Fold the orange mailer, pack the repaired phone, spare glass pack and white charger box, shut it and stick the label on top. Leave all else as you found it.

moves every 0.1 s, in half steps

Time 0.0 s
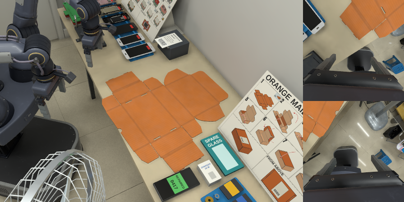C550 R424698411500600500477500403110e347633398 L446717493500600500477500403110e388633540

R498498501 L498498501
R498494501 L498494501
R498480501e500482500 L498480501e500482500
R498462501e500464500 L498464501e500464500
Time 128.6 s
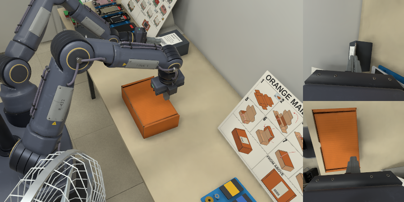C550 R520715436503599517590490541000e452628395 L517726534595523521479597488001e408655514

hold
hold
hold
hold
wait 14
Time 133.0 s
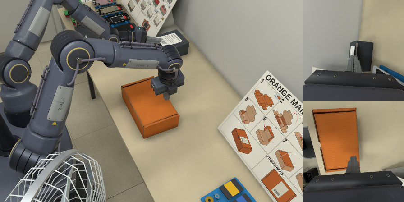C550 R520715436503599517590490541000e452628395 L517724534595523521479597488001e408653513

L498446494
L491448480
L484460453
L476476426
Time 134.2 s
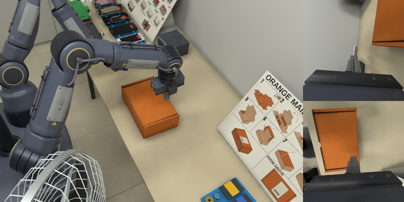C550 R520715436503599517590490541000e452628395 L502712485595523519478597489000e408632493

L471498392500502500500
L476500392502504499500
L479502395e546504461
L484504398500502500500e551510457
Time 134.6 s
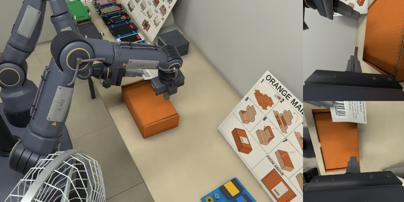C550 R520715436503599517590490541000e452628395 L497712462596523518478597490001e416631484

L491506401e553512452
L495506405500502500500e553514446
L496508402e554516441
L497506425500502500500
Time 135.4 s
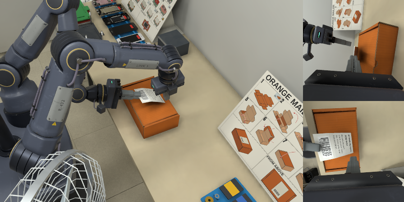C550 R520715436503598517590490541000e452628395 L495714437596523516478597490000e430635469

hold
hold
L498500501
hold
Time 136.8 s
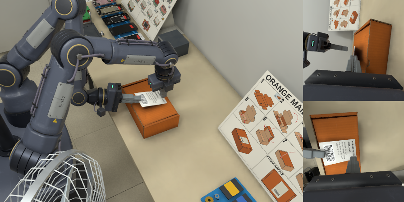C550 R517719442504599512591492541000e450631402 L495721437596523513478597490000e435641470

R479536531490500501500e497530541 L498516501
R486540515491500503500
R493534504492500503500
R497524499
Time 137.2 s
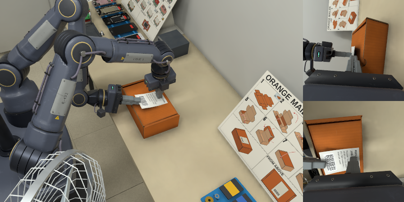C550 R514727447501600505591497542000e450636409 L495724438597523512478597490001e437643470

R499514498
hold
hold
L499494498500500500512
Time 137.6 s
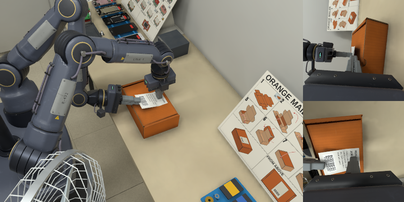C550 R514727447502600505591496542000e450637409 L495724438597523512478597490001e437643470

L499490498
hold
hold
L497496499
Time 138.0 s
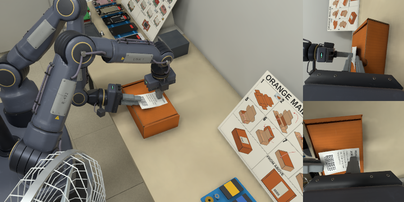C550 R514727447502600504591496542000e450637410 L495723438596524512478597490012e436642470

L496496499
L478492497
R497510497 L458486500
R494498496 L451478513497496510500
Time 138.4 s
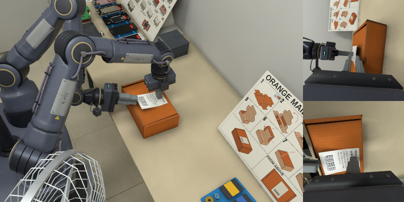C550 R514727447502600504591496542000e450637409 L490721437597524511478597490012e434640470

R487484492 L455474530495492521521e424442532
R472482486 L456468545493490530500e383426542
R463488483 L457464553491488535500e354422536
R463500483 L454462556490488537500
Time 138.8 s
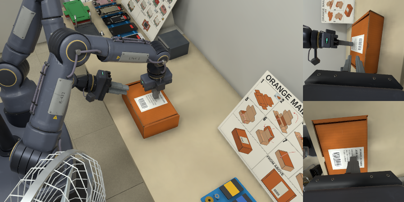C550 R510725445502600505591497542000e446633407 L482716445590540516463591484012e411625477

R470508487 L456464551490490533500
R482518491 L474476530493494522500
R494520496 L492490507
R501514497
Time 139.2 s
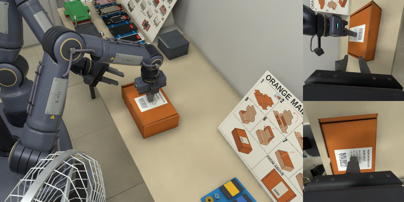C550 R505728443502600505591496542000e444631406 L475710453580558518447581476033e389618477

R501508496
R499490496
R491474492e485490493
R475470488
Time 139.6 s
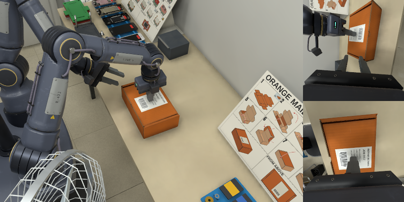C550 R505726443501600504591497541000e443630405 L476710453580558518447581476033e389618477

R459486480
R461504480
R469520485
R483522493
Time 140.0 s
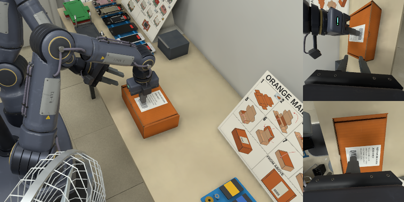C550 R497726439502600505591496541000e438627402 L475710453580558518447581476033e389618477

R495516498
R499514498
R499512498
R499512498
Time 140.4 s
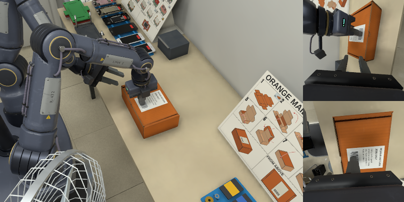C550 R497728439502600505591496541000e439627403 L475710453580557518447581476033e389618477

hold
hold
R499474496e489494493 L488486508
R501440489500500500540e481482477 L478470516500500500536
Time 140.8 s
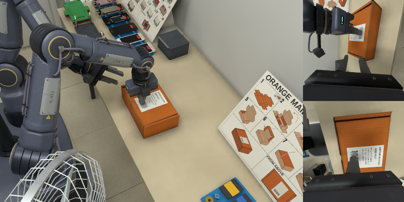C550 R497724439502600504591497541000e438627403 L474708455580558518447581476033e387618477

R509424470502500499540e488470458 L469460521
R517436445504500499540e499470448 L470462519
R526452428504500499540e504472444 L473464520
R529462418504500499540e507476440 L475468519
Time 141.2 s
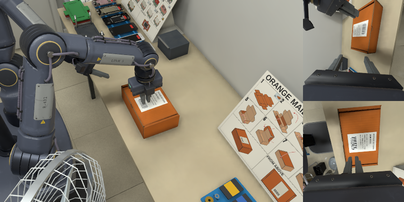C550 R501712426503600507591495541016e436621392 L468700459580557518447581476069e369616475

R531464413504500499540e509478440 L483480512
R531464411504500499540e508480438 L494492502
R531464413504500499533e507484440 L499498498
R529464412
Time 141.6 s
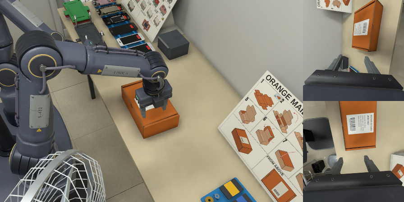C550 R508705408503599510591493541070e438616378 L467699460580558518447581476069e363617474

R528464414504500499500
R527466419
R517480450
R505492484
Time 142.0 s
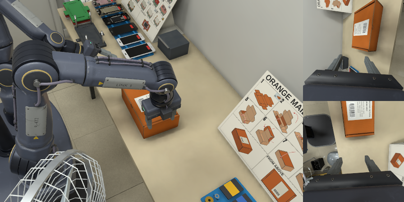C550 R513699394504599512591492541070e440615368 L467699460580558518447581476069e363617474

hold
hold
hold
hold
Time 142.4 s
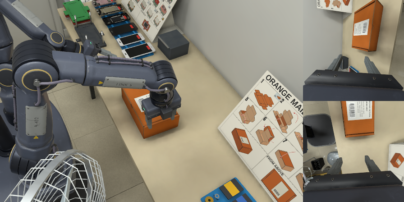C550 R513699395504599511591492541070e440615368 L467699460580558518447581476069e363617474

hold
L497500499
hold
hold
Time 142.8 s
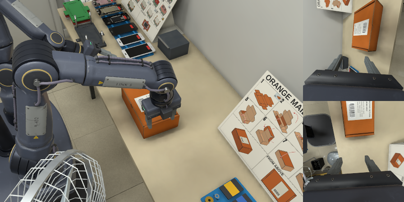C550 R513699395504599511591492541070e440615368 L467699460580558518447581476069e363617474

hold
hold
hold
hold
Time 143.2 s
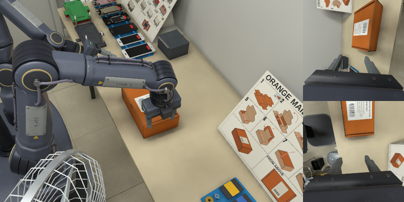C550 R513699395504599511591492541070e440615368 L467699460580558518447581476069e363617474

done
